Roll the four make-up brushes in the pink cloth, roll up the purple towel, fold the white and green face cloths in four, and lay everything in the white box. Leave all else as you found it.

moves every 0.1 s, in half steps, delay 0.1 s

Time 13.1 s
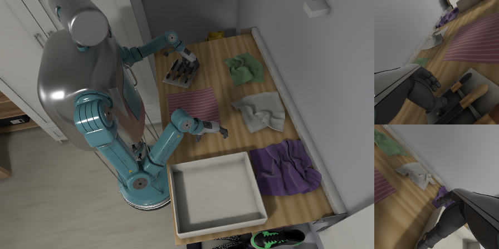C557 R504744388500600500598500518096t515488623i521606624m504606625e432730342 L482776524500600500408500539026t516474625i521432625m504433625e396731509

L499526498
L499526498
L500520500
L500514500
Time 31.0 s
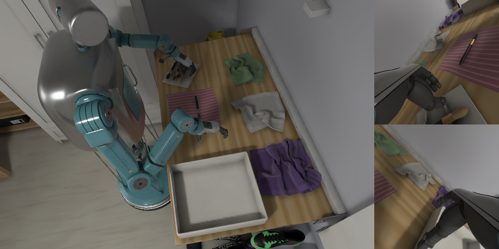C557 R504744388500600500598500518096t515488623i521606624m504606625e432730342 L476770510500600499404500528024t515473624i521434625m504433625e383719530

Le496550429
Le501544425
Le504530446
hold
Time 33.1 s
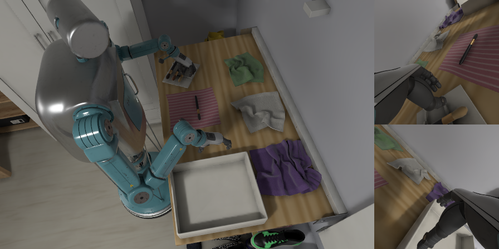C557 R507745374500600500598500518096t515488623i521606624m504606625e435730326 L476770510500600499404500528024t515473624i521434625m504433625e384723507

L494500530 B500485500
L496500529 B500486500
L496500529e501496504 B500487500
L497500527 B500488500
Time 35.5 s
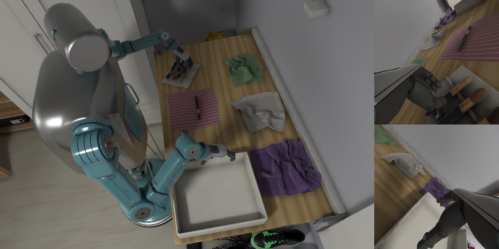C557 R509745361500600500598500518096t515488623i521606624m504606625e437730315 L472774527500600500408500540024t515473624i521434625m504433625e390716506

L501526502
L500528500
L500524500
L500518500
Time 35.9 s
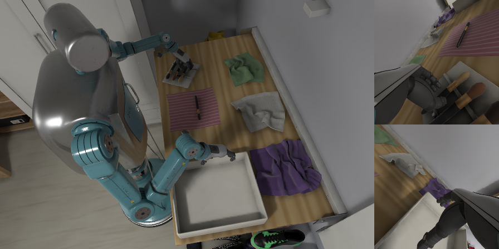C557 R509745361500600500598500518096t515488623i521606624m504606625e437730315 L472779527500600500408500540024t515473624i521434625m504433625e391717505

hold
hold
hold
Lt500495500i500504500m500504500
hold
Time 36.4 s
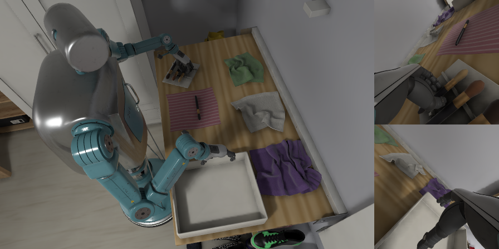C557 R509745361500600500598500518096t515488623i521606624m504606625e437730315 L472781527500600500408500540024t515473624i521434625m504433625e392718505

Lt500495500m500504500
Lt500496500i500504500m500505500
Lt500497499i500501500m500501500
Lt500499500m500501500
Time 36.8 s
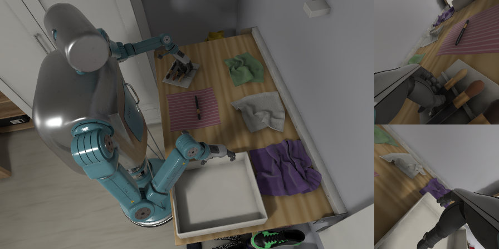C557 R509745361500600500598500518096t515488623i521606624m504606625e437730315 L472781527500600500408500539014t515467624i521439625m504439625e392718505

Lt500497500i500501500m500501500
Lt501492498i500506499m500503499
Lt501486495i499509497m500505498
hold
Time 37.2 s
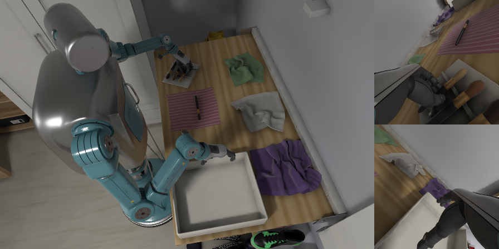C557 R509745361500600500598500518096t515488623i521606624m504606625e437730315 L472781527500600500408500539011t515466624i521440625m504439625e392718505

Lt501489496m500505498
Lt501490497
Lt501488496i500509497
Lt501487496
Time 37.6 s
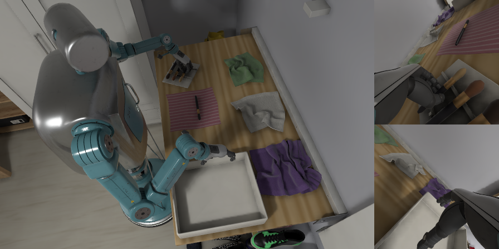C557 R509745361500600500598500518096t515488623i521606624m504606625e437730315 L472781527500600500408500539010t515465624i520440625m504440625e392718505

hold
hold
L500492500
L500482500t501489497i500508498
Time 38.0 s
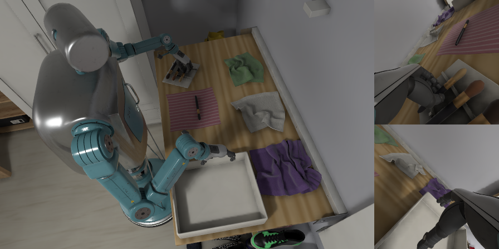C557 R509745361500600500598500518096t515488623i521606624m504606625e437730315 L472780527500600500408500539010t515465624i521440625m504440625e392718505

L500472500
L499466498
L502470493t501490497i499506498m500504499
L503480484500498500500t501491497m500503499
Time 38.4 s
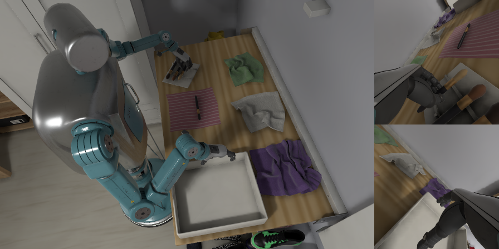C557 R509745361500600500598500518096t515488623i521606624m504606625e437730315 L473774527500600500408500539010t515465624i521440625m504440625e389716506

L503488467500492500500t500492498i500505498
L505490449500488500500t500493498i500504498
L507492432500484500500t500494498i500504499
L508494421500482500500m500502499e478526461
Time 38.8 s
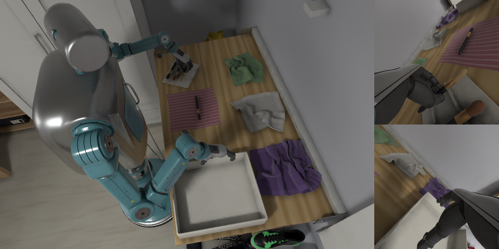C557 R509745361500600500598500518096t515488623i521606624m504606625e437730315 L474772515500600500405500531011t515466624i521440625m504440625e385718503

L509494414500480500500t500493498e481532452
L508496410500480500500
L509496412500480500500m500503499
L508500416498480501500
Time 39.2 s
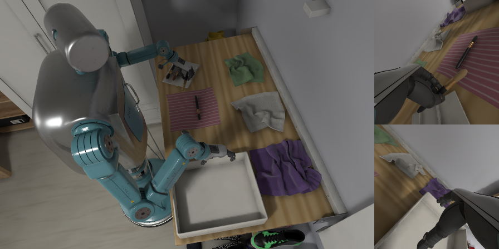C557 R509745361500600500598500518096t515488623i521606624m504606625e437730315 L476771497500600501401500516011t515466624i521440625m504440625e382725493

L510502420498480501500
L509504418499482498500
L509508414500480500500
L509512412500480500500
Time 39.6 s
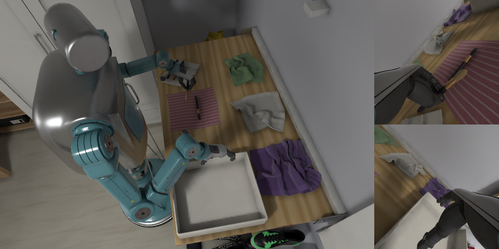C557 R509744361500600500598500518096t515488623i521606624m504606625e437730315 L477772481500600500400500504011t515466624i521440625m504440625e382731479

L508514416500480500500e503518431
L507516423500482500500t501494498e502510457
L507516436500486500500e503506480
L506518451500490500500e505504490
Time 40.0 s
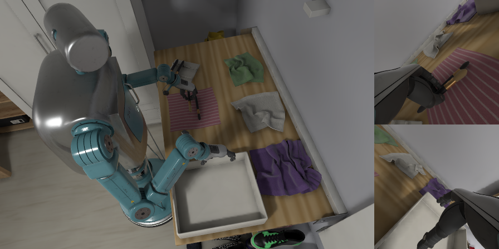C557 R509745361500600500598500518096t515488623i521606624m504606625e437730315 L479775465500600500400500491011t515466624i521440625m504440625e383734468

L504518469e504500499
L502516482t500492498i500505498e502498506
L501518491t500491498e501500504
L502520493e499502498
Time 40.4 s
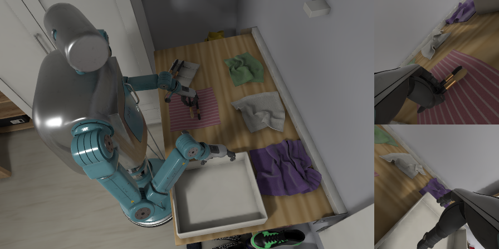C557 R509745361500600500598500518096t515488623i521606624m504606625e437730315 L480779461500600500401500489011t515466624i521440625m504440625e384734468

L502520493e500502494
L501520496e498500494
L499518498e499500496
L500514500t500493498e499500498
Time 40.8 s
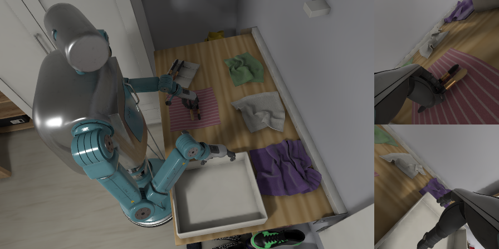C557 R509744361500600500598500518096t515488623i521606624m504606625e437730315 L480783460500600500401500489011t515466624i521440625m504440625e384734467

L500508500t500494498i500504499
hold
Lm500502499
Lt501493498
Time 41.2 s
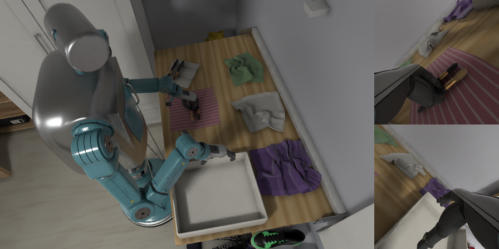C557 R509745361500600500598500518096t515488623i521606624m504606625e437730315 L480784460500600500401500489011t515466624i521440625m504440625e384734467

hold
hold
Lt501492498
Lt501493498
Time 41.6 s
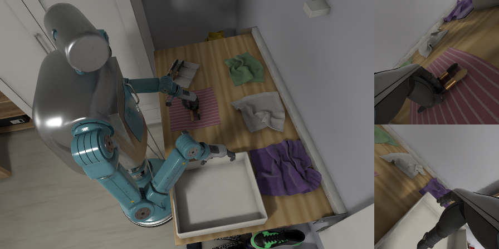C557 R509745361500600500598500518096t515488623i521606624m504606625e437730315 L480784460500600500401500489011t515466624i521440625m504440625e384734467

L497500499t500498500i499501500m501500500
Lt500503500i500497500m500497500
Lt500504500i500496500m500496500
L500500500t500504500i500496500
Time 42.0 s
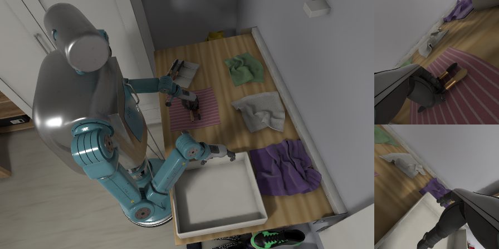C557 R509745361500600500598500518096t515488623i521606624m504606625e437730315 L480784460500600500401500489015t515468624i521438625m504437625e384734467

hold
Li500499500
hold
hold
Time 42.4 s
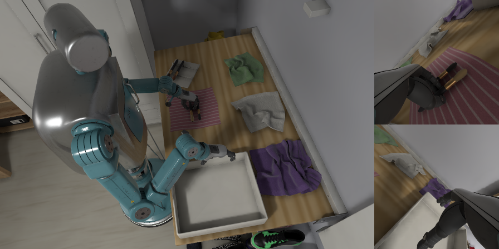C557 R509745361500600500598500518096t515488623i521606624m504606625e437730315 L480784460500600500401500489020t515471624i521436625m504436625e384734467

hold
L499486503
L498470505
L498456518
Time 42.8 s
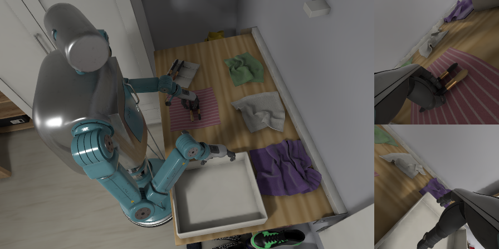C557 R509745361500600500598500518096t515488623i521606624m504606625e437730315 L479780460500600500401500489020t515471624i521436625m504436625e384734468

L497454533t500501500i500499500m500499500
L493462547
L491474557500502500500t500502500i500498500m500499500
L488484562501506502500i500499500m500499500
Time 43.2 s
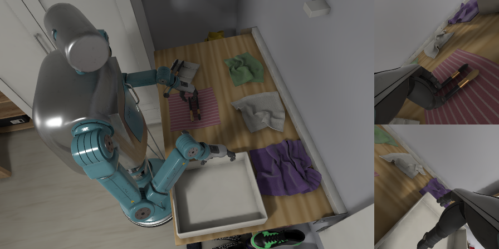C557 R509745361500600500598500518096t515488623i521606624m504606625e437730315 L478773470500600500400500490022t515472624i521434625m504435625e382732475

L487488564501510502500i500499500m500499500
L486490567501514502500
L484492567501518502500t500501500i500499500m500499500
L483494570501520502500
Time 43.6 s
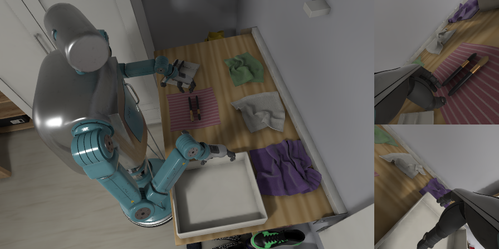C557 R509745361500600500598500518096t515488623i521606624m504606625e437730315 L475771483499600501400499499024t515473624i521434625m504434625e380726488

L483494570501522502500
L484496567499520503500
L485496565499518503500
L484498563501516502500
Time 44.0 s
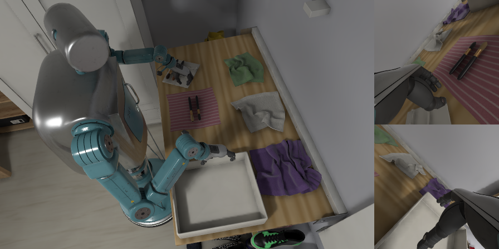C557 R509745361500600500598500518096t515488623i521606624m504606625e437730315 L471770497497600501401497514025t515473624i521433625m504433625e378717502

L482500564501516502500
L483502566501516502500
L484502569501516502500m500499500
L484504569501516504500
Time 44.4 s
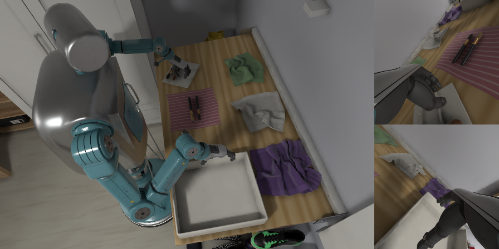C557 R509745361500600500598500518096t515488623i521606624m504606625e437730315 L468770510496600502403496525025t515473624i521433625m504433625e377708511

L484504569501514504500
L485504565501514502500
L485506559501512502500
L486506550501510502500
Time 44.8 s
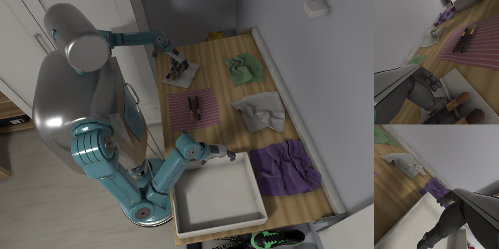C557 R509745361500600500598500518096t515488623i521606624m504606625e437730315 L464771524495600503406494535025t515473624i521433625m504432625e379703515

L489508540501508502500
L493508528501506502500
L497510516
L499516509
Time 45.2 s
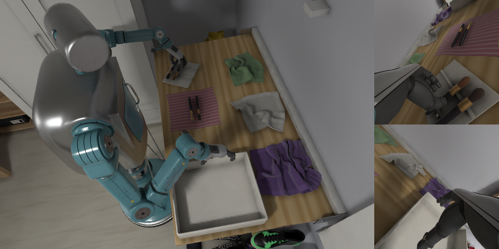C557 R509745361500600500598500518096t515488623i521606624m504606625e437730315 L463772530494600503408493539025t515473624i521433625m504432625e381703516

L499522504
L501526502
L501530502
L498526501
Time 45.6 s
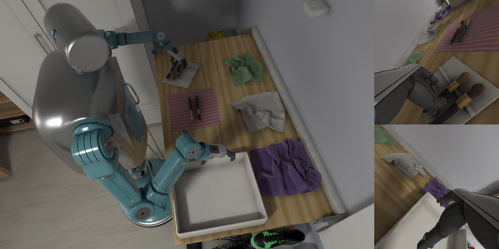C557 R509745361500600500598500518096t515488623i521606624m504606625e437730315 L463779531494600503408493539025t515473624i521433625m504432625e383706515

L500518500
L500510500
L500504500
hold
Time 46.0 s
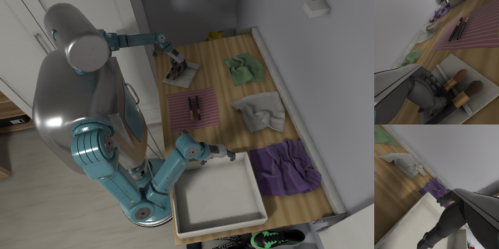C557 R509745361500600500598500518096t515488623i521606624m504606625e437730315 L463780531494600503408493539025t515473624i521433625m504432625e384707514

hold
Lt500495500i500504500m500505500
hold
Lt500495500i500504500m500505500
Lt500499500i500501500m500501500
Lt501495498i500503499m500502499
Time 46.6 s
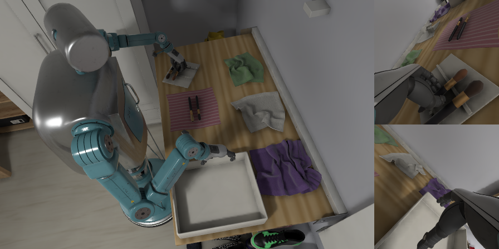C557 R509745361500600500598500518096t515488623i521606624m504606625e437730315 L463780531494600503408493539016t515468624i521437625m504437625e384707514

Lt500499500i500502500m500502500
Lt500497499
Lt501492498i499505499m500503499
Lt502485495i499509497m500504498
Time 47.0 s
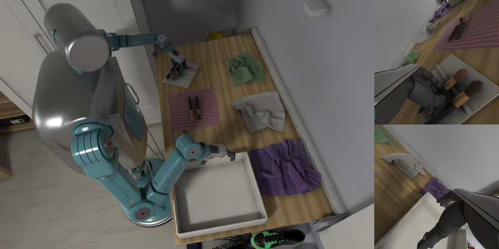C557 R509745361500600500598500518096t515488623i521606624m504606625e437730315 L463780531494600503408493539014t515467624i521438625m504438625e384707514

Lt501487496
Lm501504498
hold
hold
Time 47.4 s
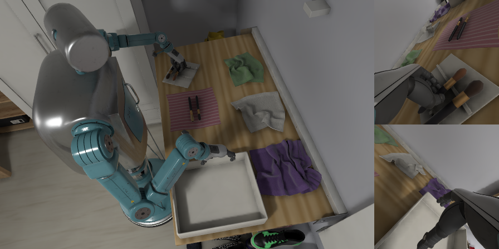C557 R509745361500600500598500518096t515488623i521606624m504606625e437730315 L463780531494600503408493539011t515465623i521439625m504439625e384707514

Lm500504499
Lt501489497
hold
Li500507498
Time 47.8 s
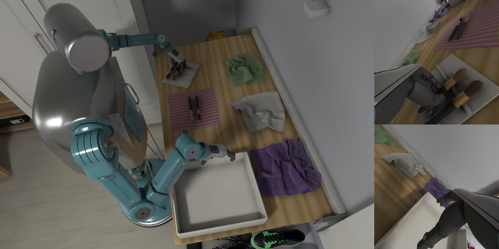C557 R509745361500600500598500518096t515488623i521606624m504606625e437730315 L463780531494600503408493539011t515465624i521439625m504439625e384707514

Lt501491497i500506498m500503499
L500492500t500492498
L500482500t500493498i500505498
L500472500
